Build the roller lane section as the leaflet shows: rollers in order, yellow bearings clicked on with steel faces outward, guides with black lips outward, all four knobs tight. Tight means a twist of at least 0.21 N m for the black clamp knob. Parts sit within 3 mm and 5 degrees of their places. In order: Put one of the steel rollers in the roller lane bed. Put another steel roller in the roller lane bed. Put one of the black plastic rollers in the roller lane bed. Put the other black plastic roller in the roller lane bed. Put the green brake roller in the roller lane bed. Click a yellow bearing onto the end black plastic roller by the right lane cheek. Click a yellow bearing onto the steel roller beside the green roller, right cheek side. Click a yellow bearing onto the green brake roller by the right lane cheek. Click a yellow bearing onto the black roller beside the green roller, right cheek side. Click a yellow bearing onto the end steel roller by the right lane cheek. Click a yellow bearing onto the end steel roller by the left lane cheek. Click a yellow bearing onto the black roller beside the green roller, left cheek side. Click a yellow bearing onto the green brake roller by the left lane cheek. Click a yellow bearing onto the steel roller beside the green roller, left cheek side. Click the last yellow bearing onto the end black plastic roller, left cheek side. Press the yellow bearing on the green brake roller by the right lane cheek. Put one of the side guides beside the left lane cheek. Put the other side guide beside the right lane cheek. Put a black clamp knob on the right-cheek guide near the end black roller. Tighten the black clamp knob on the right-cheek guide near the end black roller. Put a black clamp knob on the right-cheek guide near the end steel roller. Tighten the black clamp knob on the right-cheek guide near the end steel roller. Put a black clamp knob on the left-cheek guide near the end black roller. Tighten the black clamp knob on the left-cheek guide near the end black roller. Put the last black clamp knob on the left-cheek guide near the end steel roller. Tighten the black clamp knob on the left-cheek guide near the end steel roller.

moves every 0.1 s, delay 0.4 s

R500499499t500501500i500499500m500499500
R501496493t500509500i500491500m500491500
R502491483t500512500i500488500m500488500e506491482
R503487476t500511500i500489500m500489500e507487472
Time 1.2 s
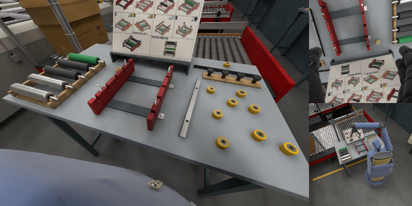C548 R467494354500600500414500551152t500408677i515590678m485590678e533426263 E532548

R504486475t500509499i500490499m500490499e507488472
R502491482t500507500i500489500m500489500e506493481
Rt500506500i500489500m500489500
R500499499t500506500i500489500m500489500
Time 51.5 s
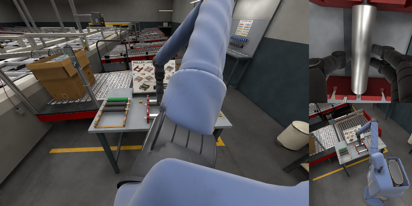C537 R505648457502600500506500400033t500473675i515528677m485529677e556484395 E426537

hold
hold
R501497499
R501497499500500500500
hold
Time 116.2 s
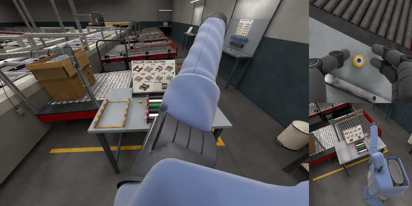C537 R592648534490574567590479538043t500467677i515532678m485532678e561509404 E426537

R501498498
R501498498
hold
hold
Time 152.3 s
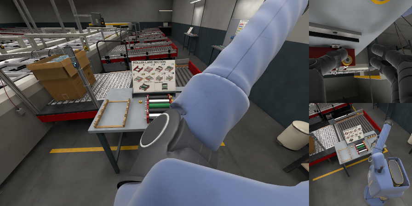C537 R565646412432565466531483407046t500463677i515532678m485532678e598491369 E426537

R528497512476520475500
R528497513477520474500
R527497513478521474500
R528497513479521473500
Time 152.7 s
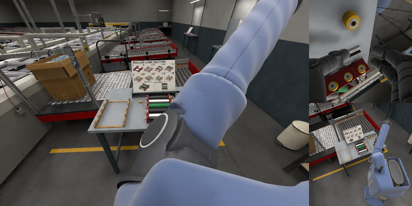C537 R578645417442569457492443419043t500466677i515532678m485532678e595492373 E426537

R529497512480521472500
R530497512481521472500
R531497513482521471500
R532499513484521471500
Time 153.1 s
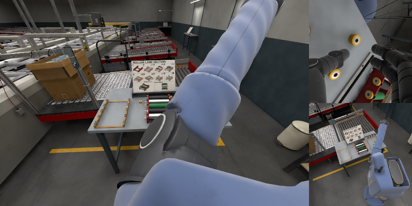C537 R591644423454573449446432451043t500466677i515532678m485532678e587493381 E426537

R531502513486520472500
R521508506490514479500
R508513500494508487500
R501509497
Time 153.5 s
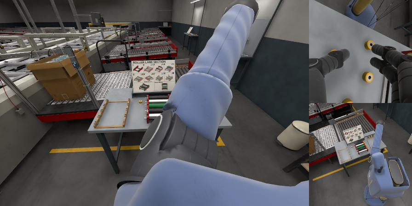C537 R605643429467574442412453491043t500466677i515532678m485532678e578499391 E426537

R500502498
hold
R499499499500500499500
hold
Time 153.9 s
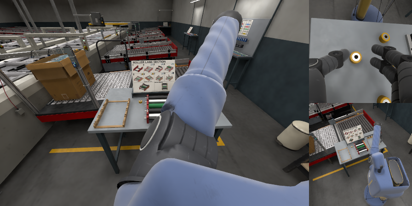C537 R612648431474574438404478514043t500466677i515532678m485532678e572508398 E426537

R499500499m500499500
R499507496t500501500i500499500
R499515494
R498519494
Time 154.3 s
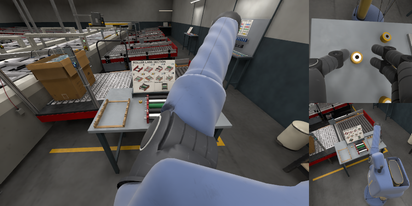C537 R613648431475574438403479514043t500466677i515532678m485532678e572508399 E426537

R498517496t500501500
R499510497
hold
hold
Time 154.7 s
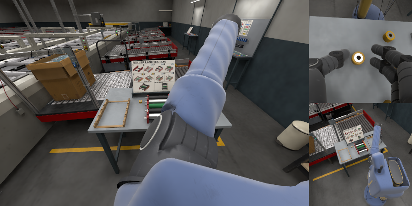C537 R613653430475574438403479514042t500467677i515531678m485532678e573510400 E426537

Rt500503501i500496500m500495500
Rt500504501i500495500m500494500
Rt500504500i500495500
Rt500505500i500495500m500494500
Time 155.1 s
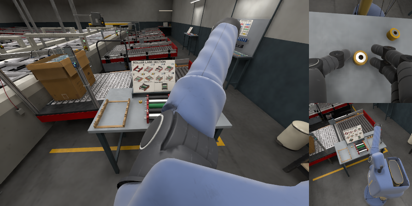C537 R613656429475574438403479514040t500468676i515531678m485531678e574514400 E426537

Rt500502500i500499500m500499500
Rt500508498i500495499m500494498
Rt500517494i500487496m500486495
Rt500526489i500480493m500479492
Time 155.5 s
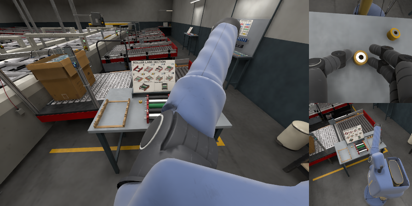C537 R613656429476574438403479513032t500472677i515526678m485526678e574514400 E426537

Rt500518493i500487496m500483495
Rt500510497i500498500m500486497
Rt500502500i500508503m500489497
Rt500499501i500511504m500491498
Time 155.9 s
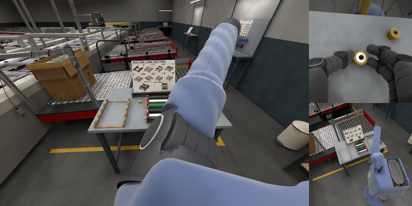C537 R613657429475574438403479513020t500478675i515518676m485524678e574514400 E426537

Rt500498501i500509503m500493498
R499496499m500492498
R498486499500500498500t500506498i500499500m500490497
R496474499501501496500t500512496i500494498m500487496
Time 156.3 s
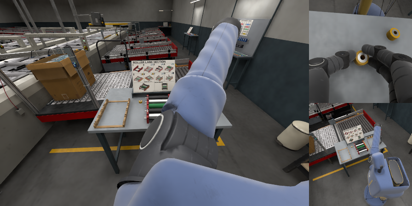C537 R613657429475574438403479513017t500479675i515513675m485526679e574514400 E426537

R485462497501502493500t500513495
R474455494501503489500t500513495i500494498m500486496
R465451494501504486500t500515494i500495498m500484494
R460450494501504485500t500517494i500494498m500480493e478456486
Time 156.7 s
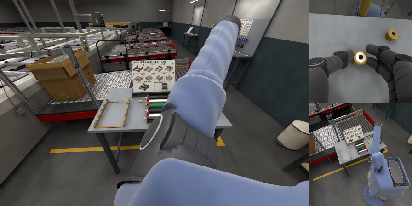C537 R612653429476575438403480513022t500476677i515519677m485523678e573512399 E426537

R455451494502505485500t500519492i500493497m500478491e478457483
R453454494502505484500t500521491i500492497m500475490e476460483
R448461493503506483500t500522490i500493497m500473489e477465484
R442471492503506483500t500522490i500495498m500471489
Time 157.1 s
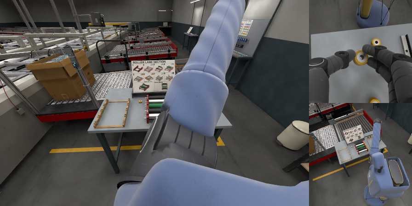C537 R603637427485579441402494517017t500479676i515513675m485524679e567491393 E426537

R437483491504506483500t500520492i500498500m500472490
R434492490505506483500t500518493i500501501m500475491
R434497490506507483500t500516494i500503502m500476492
R434499490507507483500t500513495i500504502m500477492
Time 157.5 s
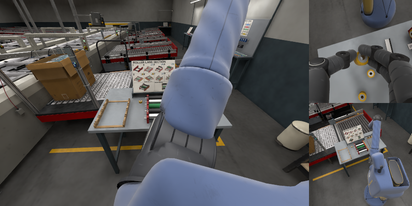C537 R581617425504584446406521526011t500481675i515504671m485526679e559469382 E426537

R435499490508506484500t500511496i500505502m500479493e477503514
R435499490508506484500t500509497i500506502m500481494e471505518
R435499489509507484500t500508497i500505502m500482494e467509522
R435500489510507484500t500507497e463512525
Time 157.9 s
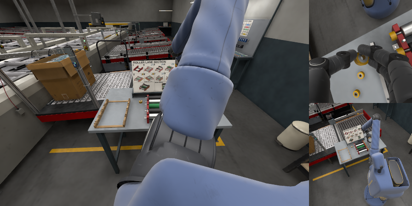C537 R557614421520585452415539535010t500482675i515503672m485526679e554462377 E426537

R438500490510506485500i500502501m500481494e459513525
R441500490510506487500t500509496m500480493e455515525
R446502491510505488500t500511496i500499500e454516523
R452505491509504490500t500513495i500498499m500480493e455518522
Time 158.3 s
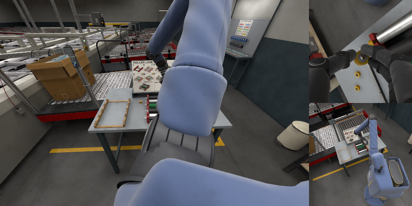C537 R526614417540584462433554551015t500481676i515510674m485526679e543462383 E426537

R457508492508504491500t500515495i500497499m500479493e454519520
R462512493508504492500e455520519
R468518494507503493500t500514495e457523518
R471520494507503493500t500512496i500501500m500481494
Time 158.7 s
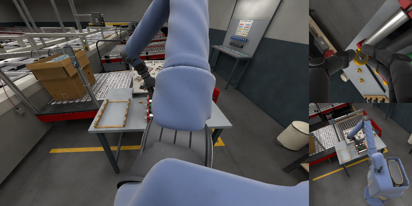C537 R502615413554580472449557564016t500479676i515510675m485524679e524467391 E426537

R472522495507503494500t500509497i500503501m500483495
R474524495507502494500t500505498i500506502m500486495
R477526495507502494500t500506498i500504502
R477527495508502495500t500507498i500502501m500483495
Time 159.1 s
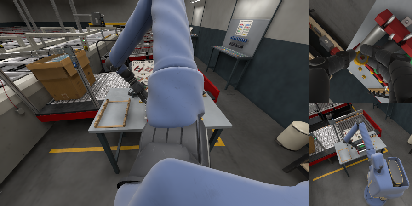C537 R486621411562575478459555573014t500480676i515508674m485525679e505474398 E426537

R477529495508502495500t500512496i500498499m500482494e453527505
R478530496508502495500t500514495i500496498m500481493e451528502
R479530496507502495500m500482494e453529501
R491524497506501497500t500513495i500499499m500483494e464520498
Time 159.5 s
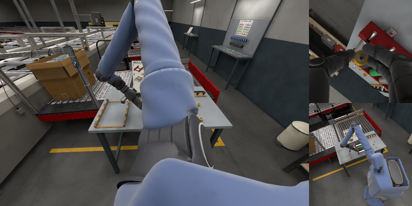C537 R475633409569570484467551580017t500478677i515513676m485524679e486484403 E426537

R505516498504500499500t500512496i500500501m500483495e481511499
R509508498502500500500t500511496i500501501e495506501
hold
Rt500508497i500502501m500485495
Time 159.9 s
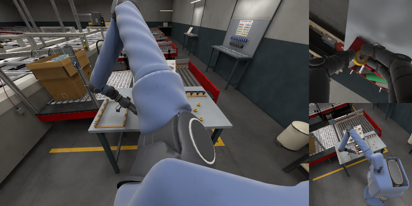C537 R466646408575566489473544586015t500479677i515510674m485524679e465496404 E426537

Rt500504499i500505502m500488497
Rt500503499i500506502m500490497
Rt500503499m500489497
R502498498
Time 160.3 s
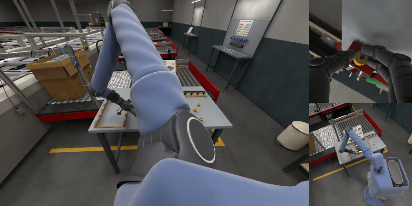C537 R468649408575565491474542587016t500479677i515510675m485524679e461498403 E426537

R503498498t500505498
Rt500507498m500489497
Ri500499500
Rt500508498
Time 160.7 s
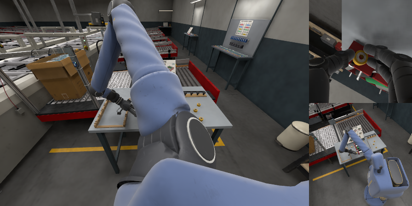C537 R468649408575566491474542587020t500477677i515516677m485524679e461498403 E426537

hold
R501499498499500500500t500507498
R501499496498499500500
R502499495498498500500t500505498i500501500
Rm500490497
R502498498i500502500
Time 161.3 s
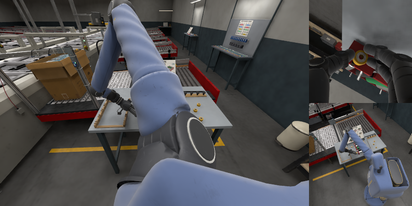C537 R468649408575566491474542587019t500477677i515515677m485524679e461498403 E426537

R504498499i500501500
R506498499t500506498m500489497
R507499499t500507498i500499500m500489496
R507499499
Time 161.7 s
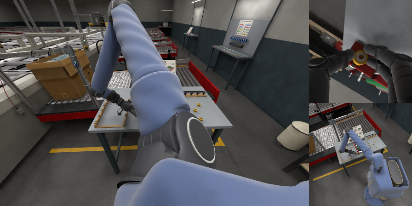C537 R469650407575565491472544585020t500477677i515516677m485523679e461498403 E426537

R507498499
R507498499t500508498
R505499499
hold
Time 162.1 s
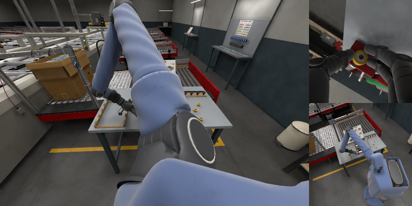C537 R470649407575565491472544585020t500477677i515517677m485523679e463498404 E426537

R501498499
hold
Rt500507498m500490497
Rt500504499m500494499
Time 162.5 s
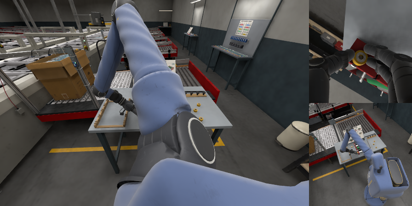C537 R473649407575565491472544585020t500477677i515516677m485523679e465498405 E426537

Rt500501500m500499500
Rt500499500i500502500m500501500
Rt500497500i500503500m500502500
Rt500496499i500505500m500504499
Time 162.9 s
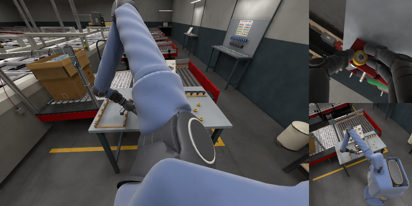C537 R473649407575565491472544585020t500477677i515516677m485523679e465498405 E426537

Rt500493499i500509500m500507499
R501499498t500493499i500510501m500505499
Rt500494500m500502500
Rt500496500i500505501
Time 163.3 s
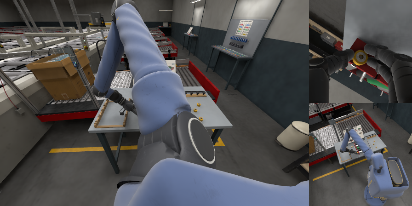C537 R473649407575565491472544585023t500475678i515517677m485525679e465498405 E426537

Rt500499500m500499500
R495498499499500500500t500502500
R484498498499501500500
R480497495498504499500
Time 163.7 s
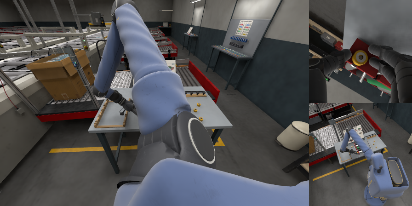C537 R473649407575565491472544585037t500468677i515526678m485530678e465498404 E426537

R488496492494509496500
R496495491492514494500e480515499
R501495491491516493500e472511493
R503495491492514494500e476512495
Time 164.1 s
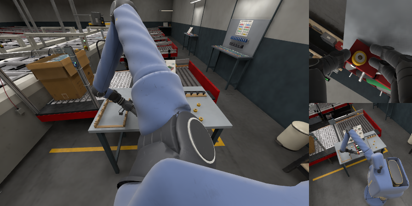C537 R470649406575565490473545585038t500469677i515528678m485529678e462498404 E426537

R508496493494509496500e490512501
R513498496497505498500e500509504
R515498498e504505504
R516498498e504505504
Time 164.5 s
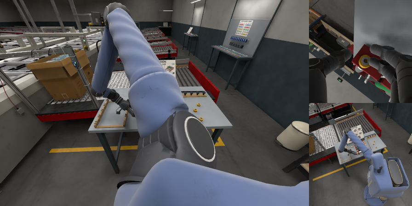C537 R467648403577557470491555583037t500469677i515529678m485529678e454502402 E426537

R515498498500501499500e501506503
Rm500502502
hold
hold
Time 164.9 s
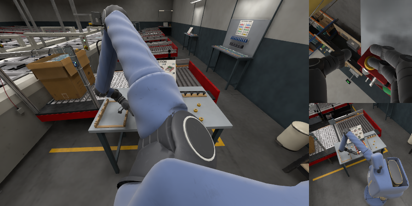C537 R470647401575553461500560580036t500469677i515529678m485528677e455503403 E426537

R500499498t500497500i500503500m500506503
R490495497500503498500m500507503
R491478498493498503500i500503500m500508503
R500459500486491508500m500503500
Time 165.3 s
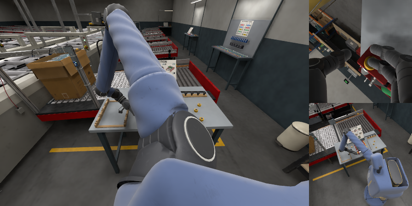C537 R471647401575553461497561579036t500469677i515529678m485528676e457502403 E426537

R518449501481486512500m500499499e509458482
R537451502479484514500e519456483
R552461504477482515500m500498499
R560473506475481515500
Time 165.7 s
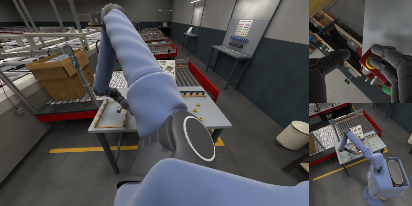C537 R467646401575553460498562578042t500467677i515531678m485533679e453501401 E426537

R565485507474480515500
R567493507474478516500e524486498
R568497506473477517500e521489498
R568497505473477517500e520491498
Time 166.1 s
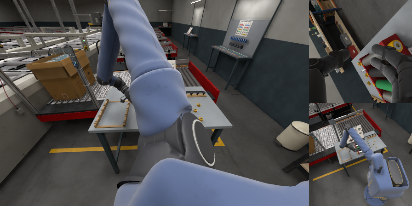C537 R481625403573556461466580550043t500466677i515532678m485533678e465481395 E426537

R569498506474477517500e519494499
R569498506474476517500e516495500
R569498506474475518500e514497501
R569499506474475518500e512499502
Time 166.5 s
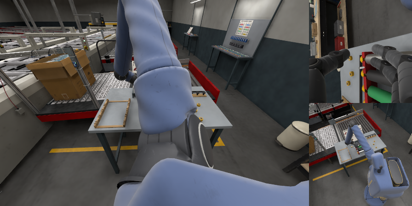C537 R509621406572557460438579501043t500466677i515532678m485532678e478472393 E426537

R568502507475476517500
R567508507476476516500
R563521506478476516500
R558532505479477515500
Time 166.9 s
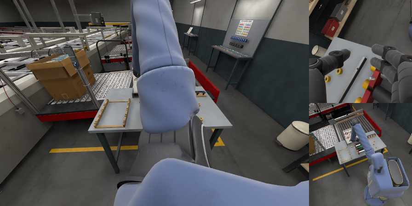C537 R534621409570559460429556457043t500466677i515532678m485532678e487468392 E426537

R551542504480479513500e513542530
R542546504482481512500e512546531
R529541501488485509500e512539525
R518529498494491506500e510528517
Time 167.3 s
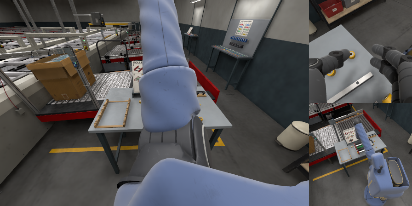C537 R565626413568562461445510417043t500466677i515532678m485532678e494471395 E426537

R508516496498495503500e506518510
hold
hold
hold
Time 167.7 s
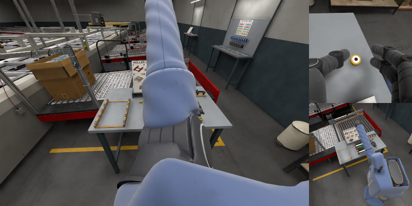C537 R581642415568563462467480408043t500466677i515532678m485532678e499487406 E426537

hold
hold
R501499500
hold
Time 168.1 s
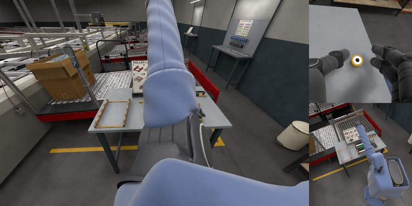C537 R584648414568564463473475407043t500466677i515532678m485532678e500490408 E426537

hold
R500499499
hold
hold
R503507497t500501500i500499500m500499500
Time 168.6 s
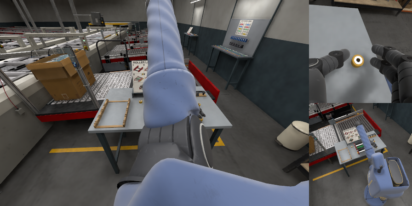C537 R584648415568564464473475407043t500466677i515532678m485532678e500490408 E426537

R504516496
R504520497500501500500
R503517498
R502509498
R500502498
Rt500504500i500495500m500495500
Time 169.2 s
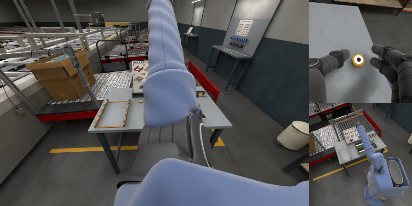C537 R585652414568564464473476407042t500467677i515531678m485532678e502493410 E426537

R500501498
Ri500495500m500495500
Rt500504500i500495500m500495500
Rt500504500i500495500m500495500
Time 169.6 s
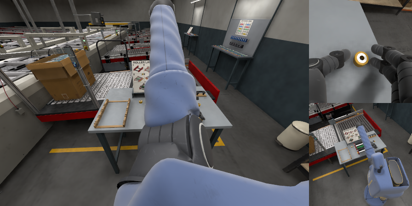C537 R586657414568564463472476407040t500468676i515531678m485531678e503497412 E426537

hold
Rt500506498i500495498m500494498
Rt500516494i500488496m500486495
Rt500524490i500483493m500480492
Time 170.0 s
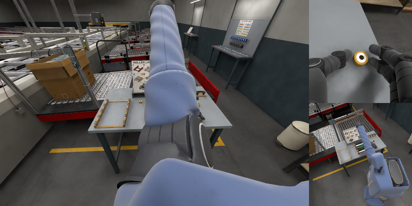C537 R586657414568564463472476407031t500472676i515526678m485526678e504497412 E426537

Rt500517493i500490496m500485494
Rt500510497i500498500m500485496
Rt500502500i500507504m500490498
Rt500500501i500508504m500490498
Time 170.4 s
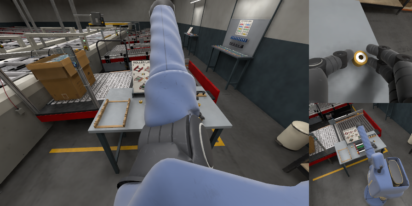C537 R586657414568564463472476407024t500475676i515521677m485524678e504497412 E426537

Ri500507502m500492498
R500496499i500504501m500491497
R499486499503502499500t500508497i500499499m500488496
R496473499506504497500t500511496i500496499m500487496
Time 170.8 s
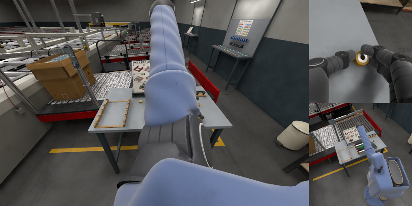C537 R586657414567564463472475407016t500479675i515511674m485526678e504497412 E426537

R484458499512509495500t500512495i500494498m500487496
R470448501518514492500m500486496
R460446502521517491500t500512496i500496499m500484496e486456471
R455450502522519490500t500515495i500496499m500482495e486461471
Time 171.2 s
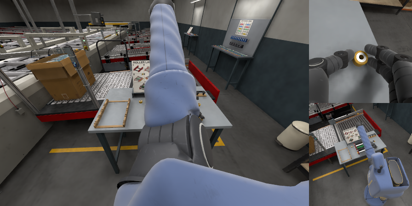C537 R585655414567564463471477407021t500477676i515517676m485524678e503495410 E426537

R449458503524521490500t500517493i500494498m500479493e488468474
R443469504524521490500t500519492i500493497m500476491
R438481504525522490500t500520491i500493497m500473490
R434491504526523490500t500523490i500493497m500471489e505499500
